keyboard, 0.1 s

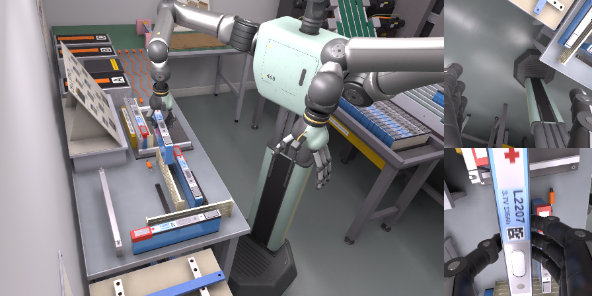R -151 816 1149, 2 100 0, 94 -2 33, 26, tips 0 -24 144, 23 20 147, 0 20 147, -23 20 147. L 278 573 678, 0 100 0, -75 0 66, 126, tips 0 76 145, 23 -74 147, 0 -74 147, -23 -74 147. Base. Camera 1039, 8 62 78, 99 -12 0

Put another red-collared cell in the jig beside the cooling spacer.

R> a7 w23 q1 x15
